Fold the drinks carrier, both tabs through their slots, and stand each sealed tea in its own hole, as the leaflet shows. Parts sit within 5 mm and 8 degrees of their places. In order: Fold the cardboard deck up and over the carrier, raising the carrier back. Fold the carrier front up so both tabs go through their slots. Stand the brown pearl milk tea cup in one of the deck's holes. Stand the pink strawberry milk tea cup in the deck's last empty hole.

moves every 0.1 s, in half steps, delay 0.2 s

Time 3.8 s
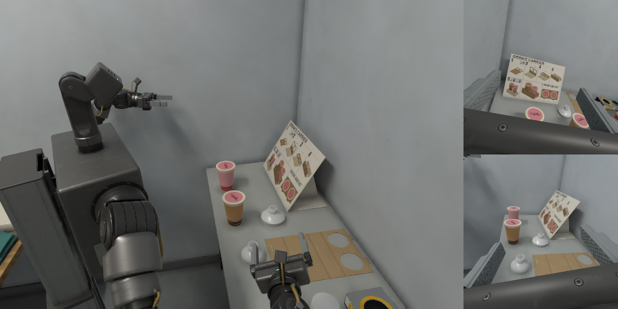C529 R522642387506507600595468497110e465667298 L422606574600507500501492400110e324652553

hold
R500496500 L500496500
R500486500e500486500 L500486500e500486500
R500470500e500468500 L500470500e500470500
R500456500e500456500 L500456500e500456500
R500448500e504452498 L499448498e500448504
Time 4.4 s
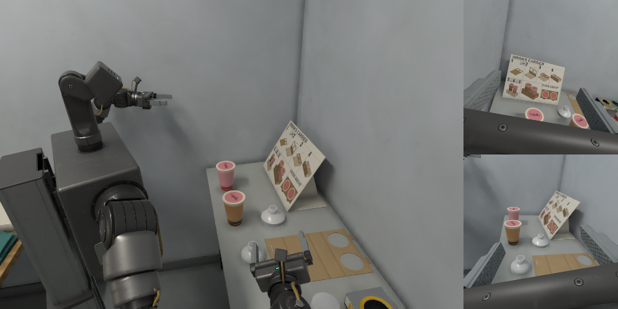C529 R522639387506507600595468497110e465664298 L422603575600507500501492400110e324649553

R500448500e504454500 L500448500e500450504
R500452500e502456499 L500452500e501452502
R500458500e500458500 L500458500e500458500
R500458500e500458500 L500458500e500458500
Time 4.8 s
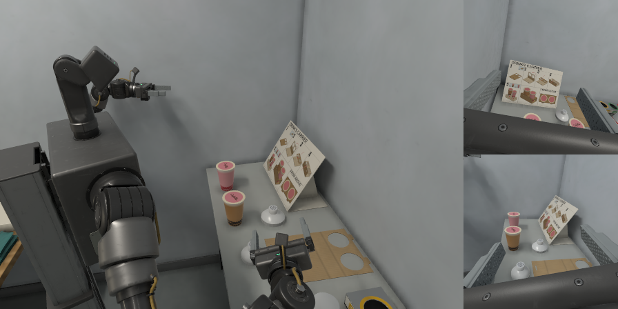C529 R522630387506507600595468497110e465656298 L422594574600507500501492400110e324641554

R500458500e500458500 L500460500e500460500
R500460500e498460501 L500460500e499460498
R500458500e498458501 L500458500e500458500
R500456500e500456500 L500456500e500456500
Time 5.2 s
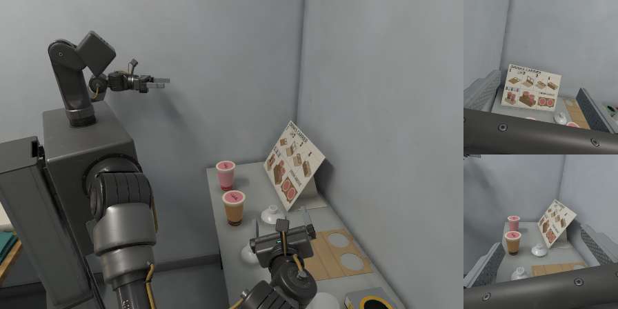C529 R522621387506507600595468497110e465648298 L422585574600507500501492400110e324632554

R500458500e500458500 L500460500e500460500
R499468498e496462502 L500468500e500466496
R500482500e494474501 L500482500e499480494
hold
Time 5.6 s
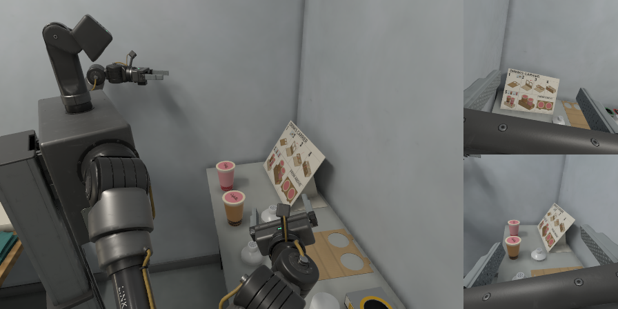C529 R522612387506507600595468497110e465639298 L422576575600507500501492400110e324623554

R500500500
hold
hold
hold
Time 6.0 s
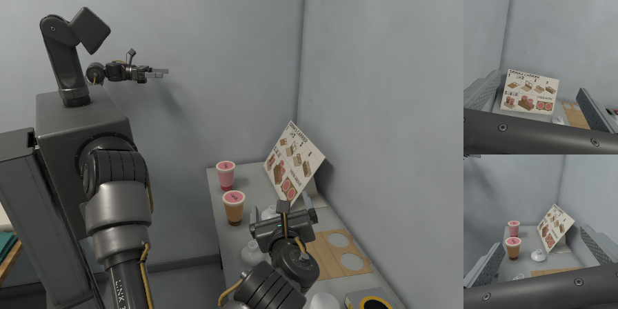C529 R522611387506507600595468497110e465635298 L422575575600507500501492400110e324621553

B502500496
B507500485
B514500470
R504502500 L509502500 B520499455
B526499443
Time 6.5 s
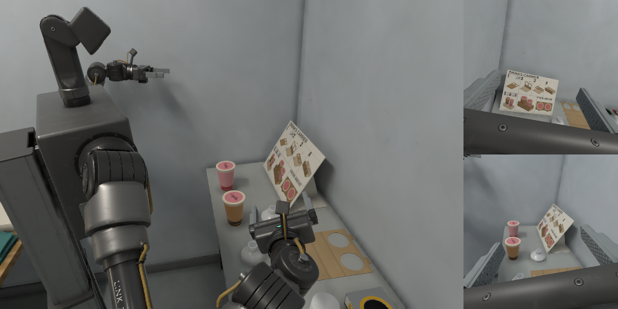C529 R522610384508507599594467494110e462635296 L427575574600507498498492400110e332621557

R504502498 B531498433
L504498498 B534498428
R501500497 L504498498 B535498424
B534498427
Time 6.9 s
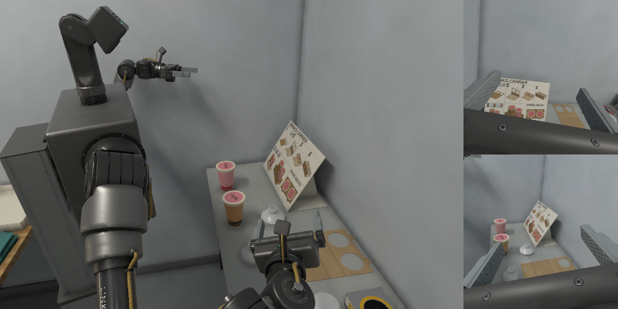C529 R525611367525507597592468478110e449635290 L465575571598507481481492402110e371621571

B533498428
B530498435
L497498499 B525498446
B520499458
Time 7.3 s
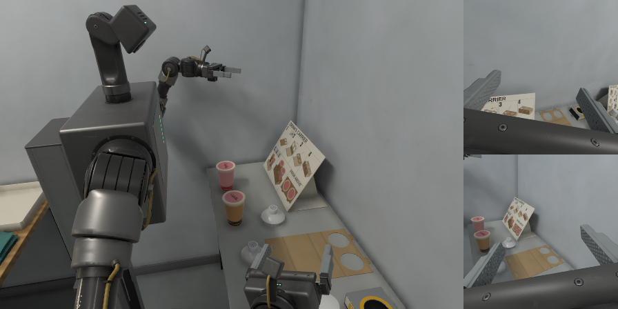C529 R525611348543507590586468461110e438635287 L504575559592507463463492407110e405620577

L492498502 B513499473
R496498502 B506500489
R497498504 L491500504
hold
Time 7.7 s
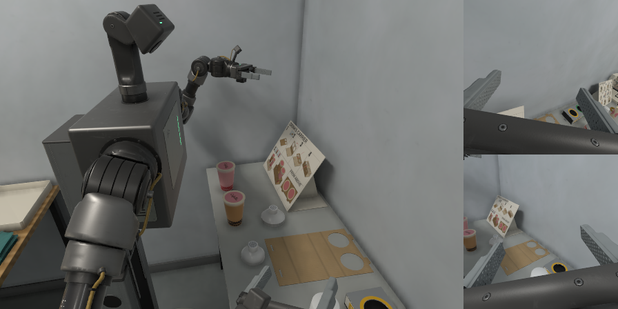C529 R523611334555507584580468450110e428635286 L530575546587507451451492413110e435621577

hold
hold
hold
hold
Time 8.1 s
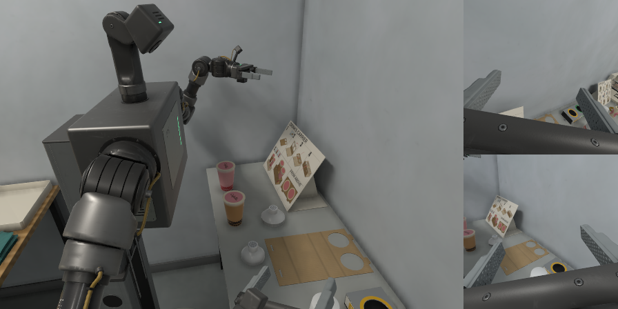C529 R522611335555507584580468450110e428635286 L529575547587507451451492413110e434621577

hold
R503504505 L507510496498500501500
R510512511501500502494 L522524491496500502495
R520526517501500506500 L544544480493500504500
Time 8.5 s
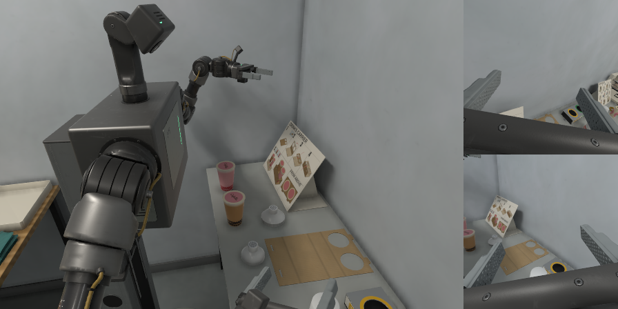C529 R522611335555507584580468450110e429635286 L530575547587507451451492413110e434621577

R528534524502500508490 L560560473491498504491
R531542531502500508500 L570574465489498505500
R530544534502500508495 L569576459490498507487
R527546536500502509500 L567578451491498509500
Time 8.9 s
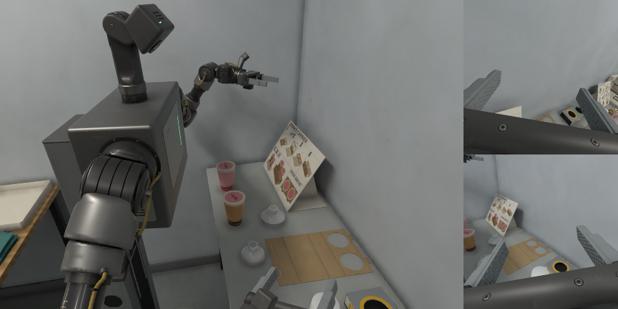C529 R527617339554508584582471450100e432637287 L539585542587507451452487413110e437626574

R527546536500502509496 L565576446493498508483
R523546538499502507500 L559574439493500508500
R524548539499502507495 L558574433494500510495
R522550545498502510500 L555572430497500513500
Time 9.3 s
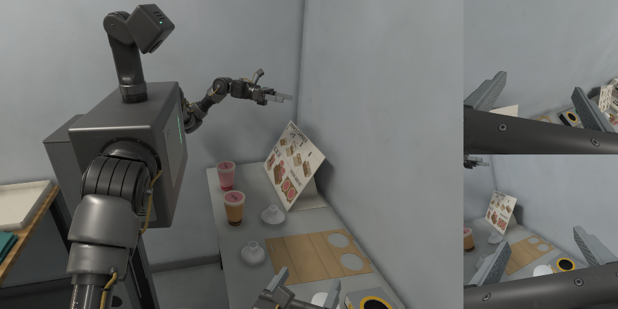C529 R533626347554511583583477449091e437641289 L553601532587509451454479414093e445633570

R523552547496504511494 L551570428498500514495
R520552550496504511500 L549570424500500513500e561538456
R520554555496504511493 L550570420503498514494e565538450
R521556561494506510500 L548570421504498518500e565530452
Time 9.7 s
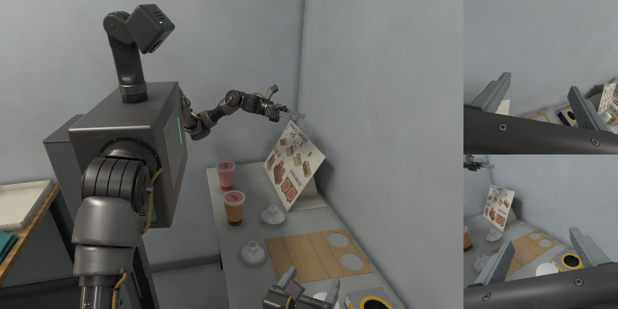C529 R538637356555516582583481448080e442647294 L564616517585515450455472415083e457640563

R520560568492508511492 L546568421508496521493e568520453
R519562575493508512500 L547570428511494522500
R518564582492510515492e527546565 L547570432512492523492
R518564587490512516500e528550575 L545572442514488524500
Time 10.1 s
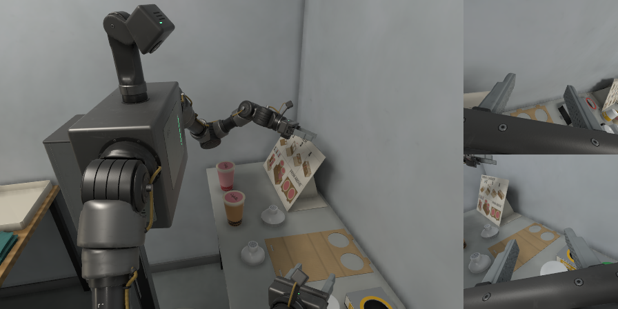C529 R542649369557523579582485445065e447654303 L575630501584528453461470413070e470645552

R515562589490514516491 L543570452514484524492
R512564592491516518500 L542576459515482526500
R509564591490518521492 L541580462515478526494
R507564586490518521500 L537586462514478524500
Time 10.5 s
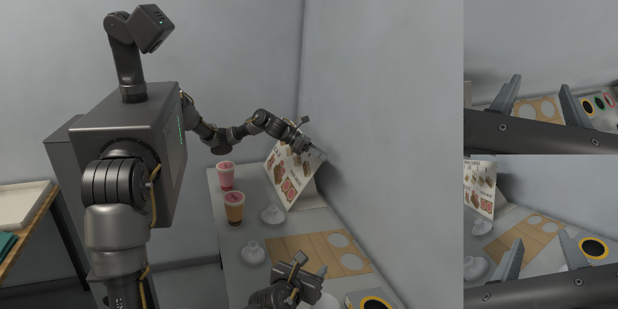C529 R546662388560535572579491439048e452664320 L584645490581546464474473407054e484647541

R502566581490518521497 L531590458512476521496
R498566577490518521500 L523596455513476518500
R494568574490520521500e474528613 L517598454514478515500
R492570569489520519500e467520599 L514598453516480510500
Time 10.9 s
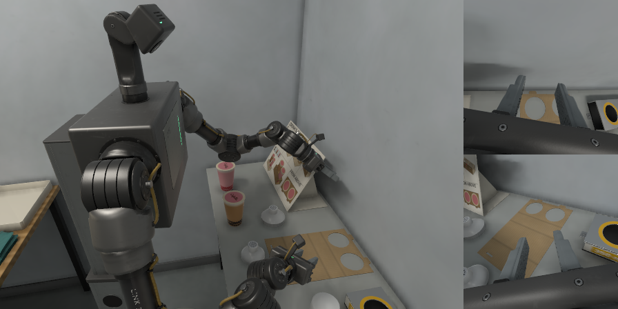C529 R547676405562548562571498430037e452671340 L592664481576562482493480402044e491651528

R490570565489518519500e477510561 L513594454518480505500
R489566555489518514500e493502526 L511586459519482497500
R488558544490516512500e504500509 L513570467519486493500
R491542527491512509500e512500501 L511546481514490493500
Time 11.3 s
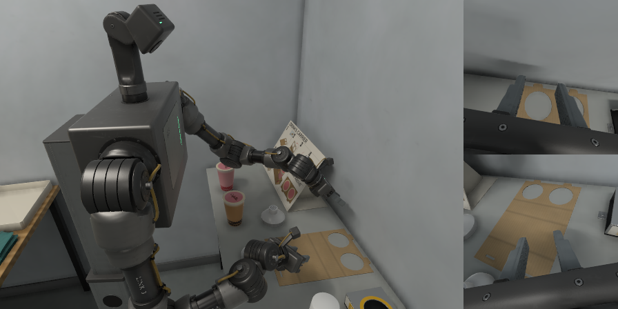C529 R545690420562561549561502421037e448674354 L595683471573568500508491401044e497649520

R495526516494508505500e513498500 L506526490509494496500
R497512508e508500498
L499502498501500497500
hold
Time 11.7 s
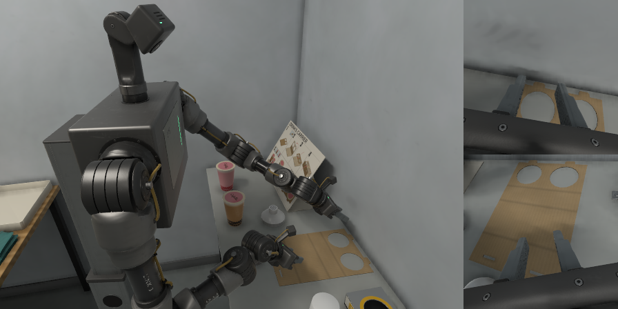C529 R544698426562567541555501417037e450674354 L597692468575565511514500401044e501647516

hold
hold
Le516480510
Le532460520
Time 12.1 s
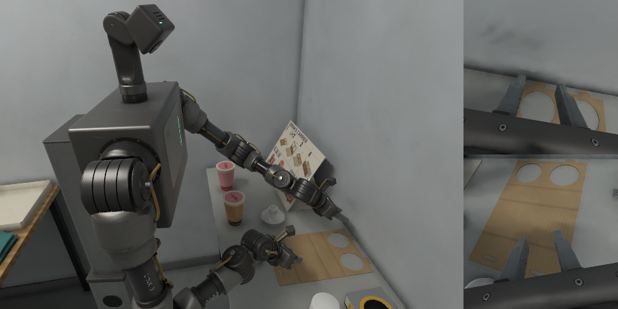C529 R544698426562567541555500417037e451674354 L597692467576564511514500401044e501647516

Le539450521
Le539450516
Le541446511
L500500500e540446505
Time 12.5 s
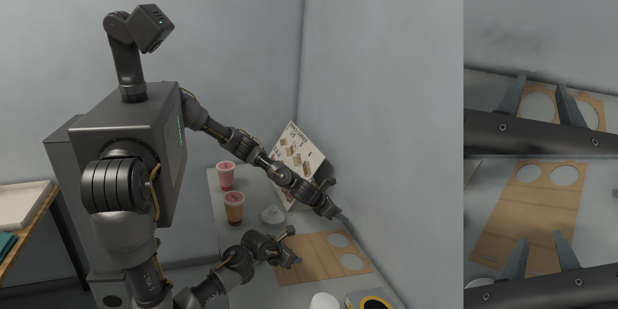C529 R544698426562567541555500417037e450674354 L597692467576564511514500401044e508638520

R500500500 Le539444498
Le540442491
Le539442485
Le539442479
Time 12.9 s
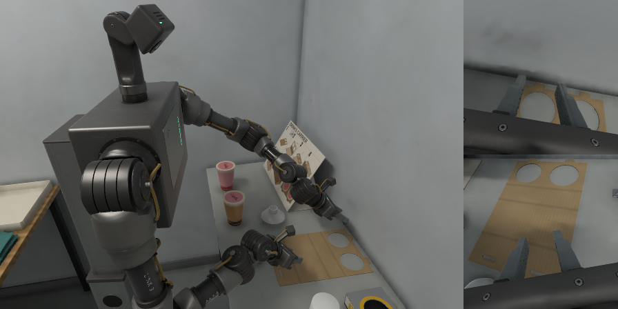C529 R544698426562567541555500417037e450674354 L597692468576564511514500401044e517626520

Le537442475
Le525458479
L500500500
hold
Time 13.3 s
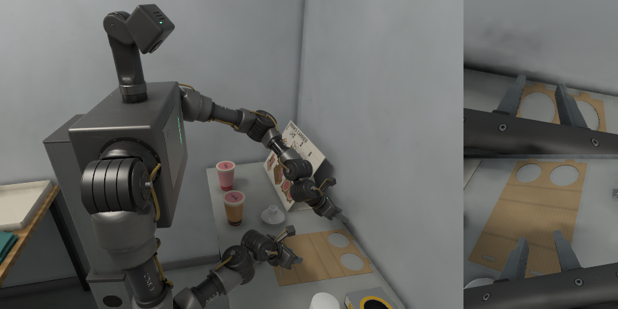C529 R544698426562567541555500417037e451674354 L597692467576564511514500401044e524615516

hold
hold
R497510499 L504506500
R496522496e506498481 L511514499
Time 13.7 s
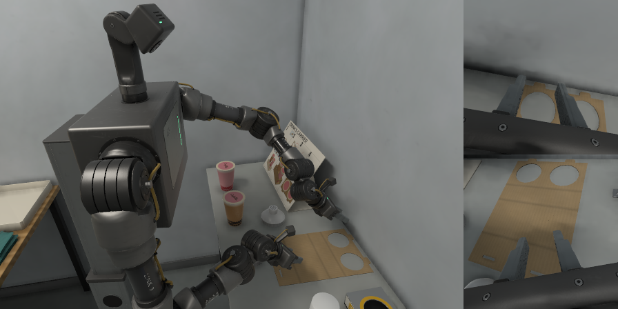C529 R544698426562567541555500417037e451674354 L597693468576564511514500401044e524614516

R492542493e516496461 L517530498
R493556490e523492451 L525544497
R491560491500502500500e522490458 L530554498
R493554490e518490469 L535554498500500500497
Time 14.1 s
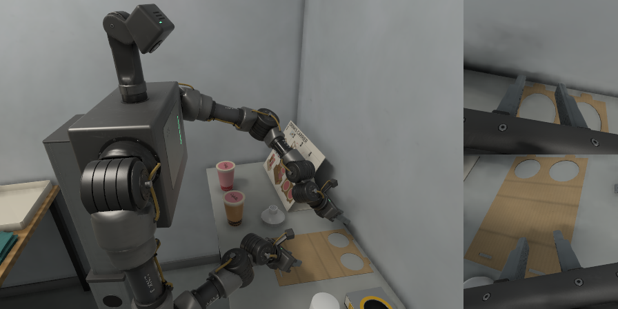C529 R543703425562567541555500417037e452673350 L599696468576564511514500401044e524616514

R493542495e516494479 L533556499
R496526497e515496486 L530554498500502500497
R498514501e515496490 L521546498
R500510500e515496490 L513534500
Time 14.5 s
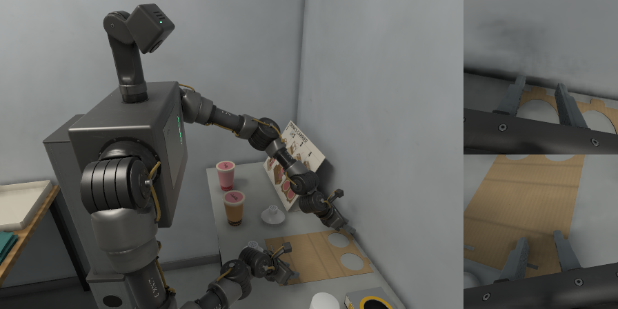C529 R541715424562567541554500416037e456671343 L607709467576564511515500401041e522624500

R500506500e515496490 L504522500
R498506501e513494491 L503514501
R500506500e514494493 L500510500
R500506500e514496493 L500508500
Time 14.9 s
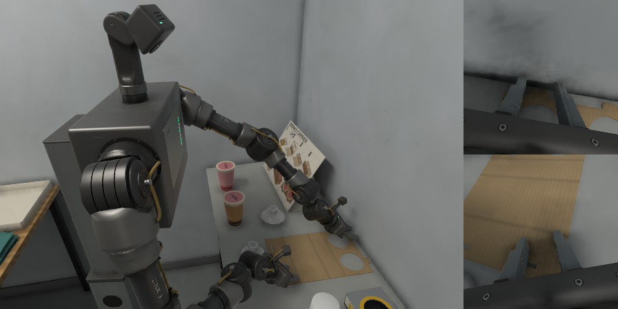C529 R541717423562567541554500416037e459671340 L609715467576565510514500401041e521628494

L500506500
L500506500
L500506500
L500506500
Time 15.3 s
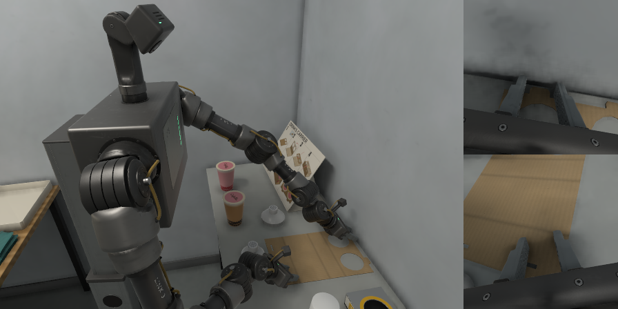C529 R541717424563566541554500416037e461670339 L609717467576565511514500401041e520630493

hold
hold
hold
R500510500498500501500
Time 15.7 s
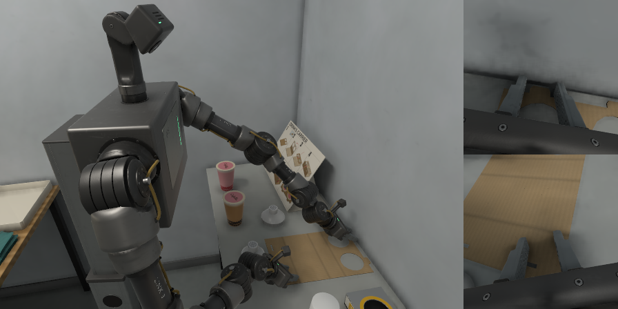C529 R541717424563566541554500416037e461670339 L609717467576564511514500401041e520630493

R500512500 L497502499
L497502499500500500460
L500502500
hold
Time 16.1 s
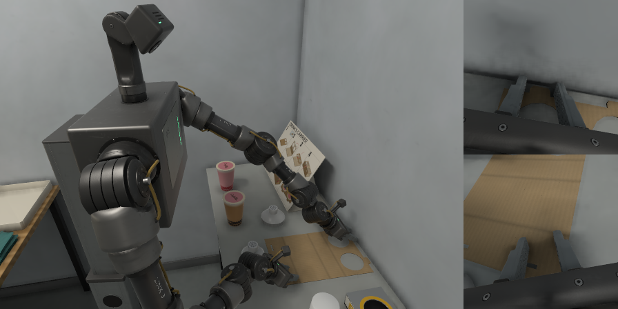C529 R542717424563566541554500416037e461670340 L609717467576564511514500401041e520630493

hold
hold
hold
L503498501
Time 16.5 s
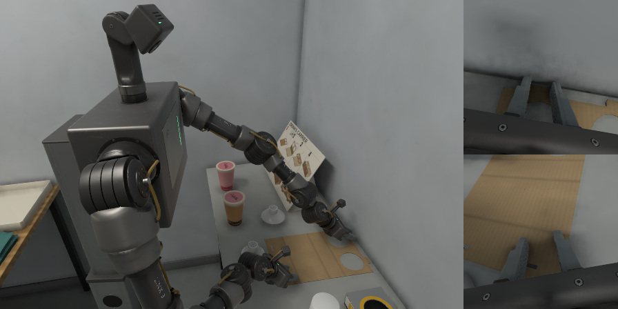C529 R542717424563566541554500416037e461670340 L609717467576564511514500401028e520630493

L501488502501500497500
L498470501501500493500
L496452500502500490500
L490432498502500486500
L483418497502500481500
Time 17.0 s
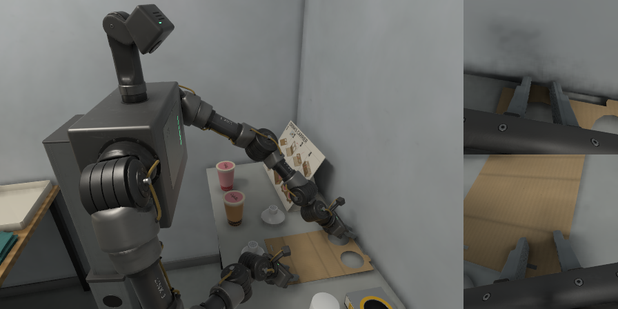C529 R542717424563566541554500416037e461670340 L608713467578561511514500401028e521628496

L475408495501500479500
L465402493501502479500
L455398491503502479500
L447402493503500479500
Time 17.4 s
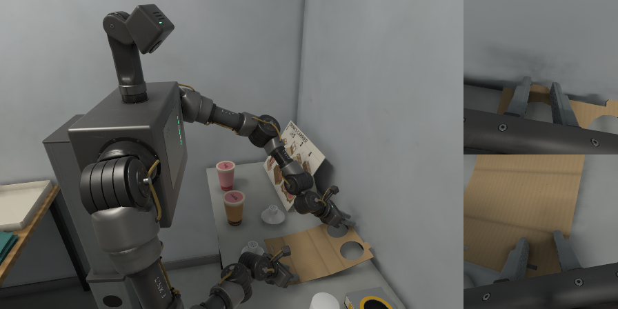C529 R542717424563566541554500416037e461670340 L603693466586549512514500401017e525616510

L445414492504498480500
L463448494
hold
L503500501
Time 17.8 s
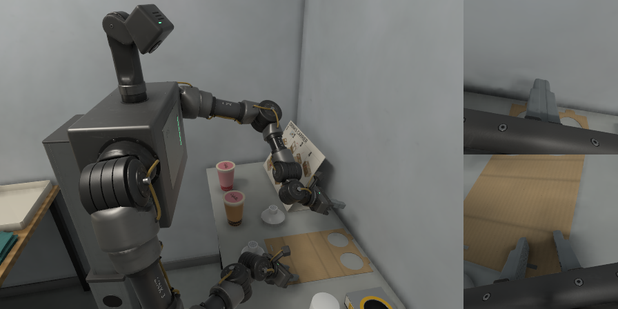C529 R542717424563566541554500416037e461670340 L592676465592538513514500401000e527606516

hold
hold
R500500500500500500500
hold
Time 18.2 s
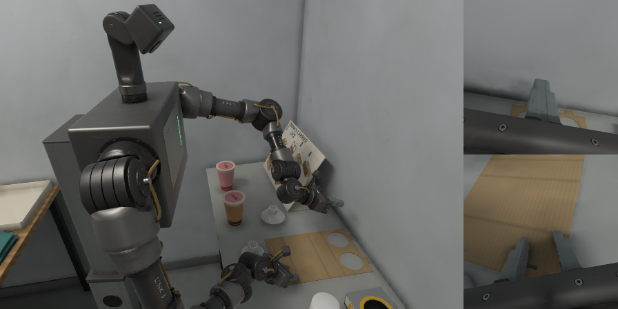C529 R542717424563566541554500416037e461670340 L593676465592538513514500401000e527606516

hold
hold
hold
L505512502500500504539
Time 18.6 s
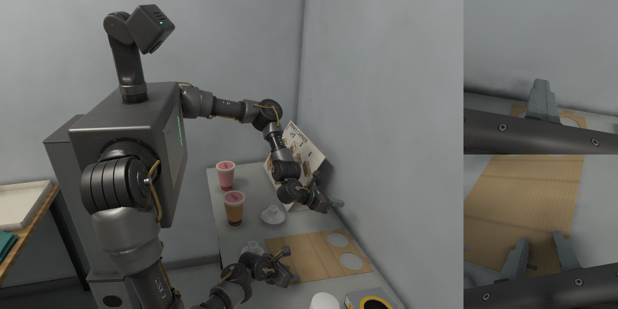C529 R542717424563566541554500416037e461670339 L593676465592538513514500401000e527606516

L513526503498500510540
L525550505496500520500
L535568507495500527530
L540584509495498531500
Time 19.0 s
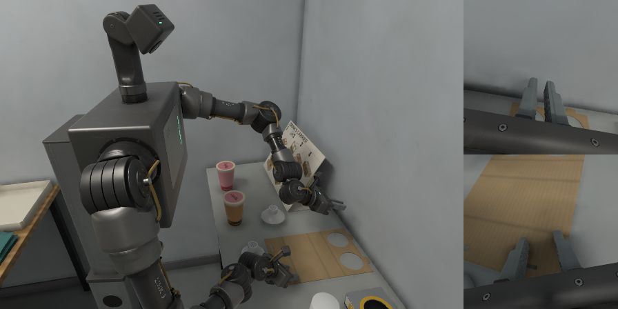C529 R542717424563566541554500416037e461670340 L595681465589544513514500401026e525611517

L539588507495498529500
L534586505496500524500
L529582505497500517500
L526576503
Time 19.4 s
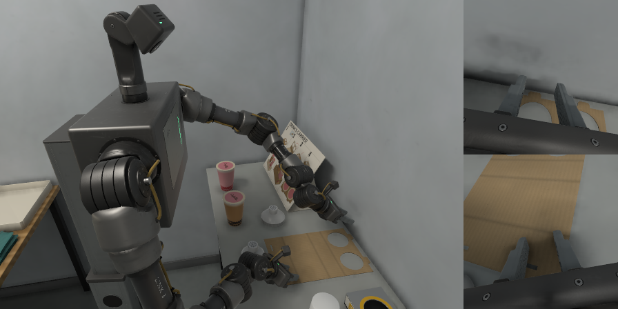C529 R542717424563566541554500416037e461670340 L604699467578561512516500401041e522621511

L521568503
L513554500
L507538501
L504522498
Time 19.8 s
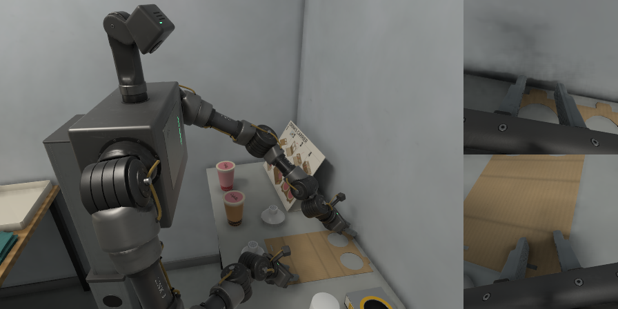C529 R542717424563566541554500416037e461670340 L608713468576564512516500401041e520629499

L500514500
L500508500
L501508502
L500506500
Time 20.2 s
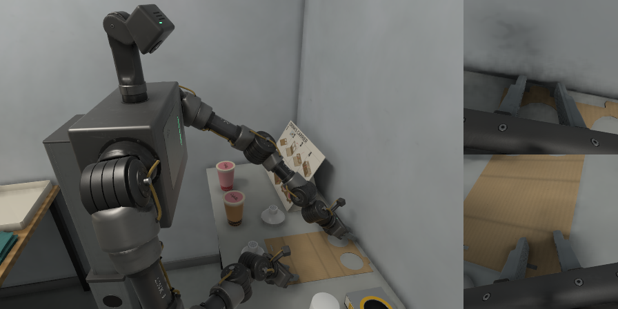C529 R542717424563566541554500416037e461670340 L608717468576564512516500401041e519631496

L499506498
hold
hold
hold
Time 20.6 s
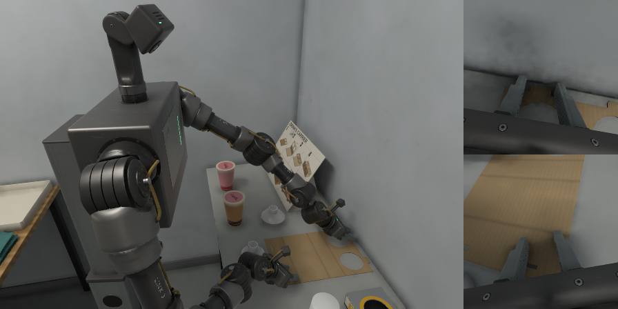C529 R541717424563566541554500416037e461670340 L608717468576564512516500401041e518632495

R502508499 L501506497
R500512500 L503506496501502502500
R500514500 L503506496501502502460
L501508497498502501460
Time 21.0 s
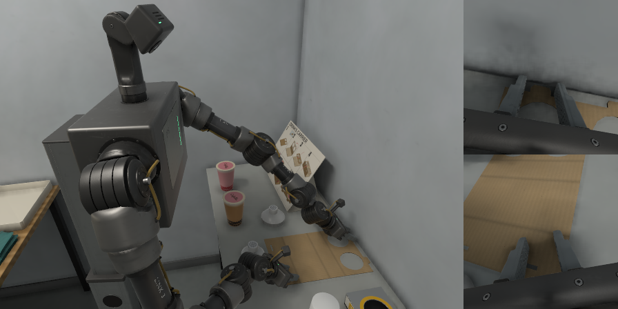C529 R542717424564565541554500416037e461670340 L608717468576564512516500401041e518632495

hold
hold
hold
hold
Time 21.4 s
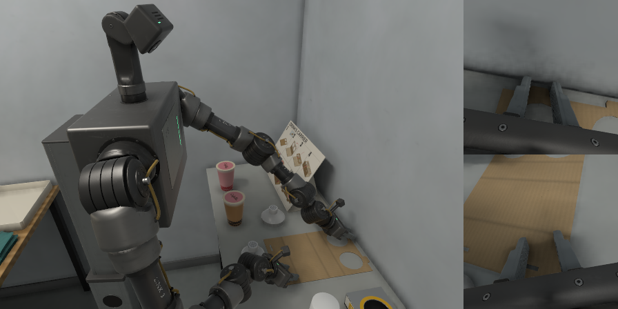C529 R542717424564565542554500416037e461670340 L608717468576564512515500401029e518632495

hold
hold
L500498496500500500500
L500486496
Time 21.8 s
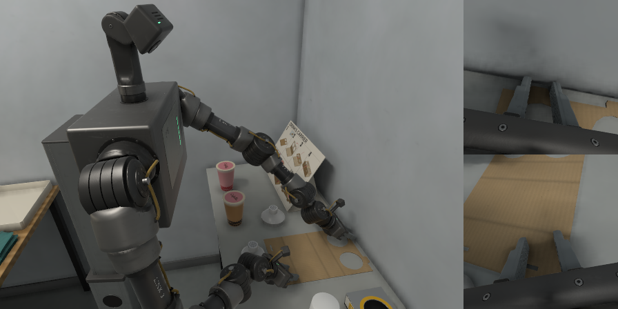C529 R542717424564565542554500416037e461670340 L608717468576564512515500401028e518632495

L496464496502500495500
L490442498501500488500
L483424497501500484500
L477414494502502481500
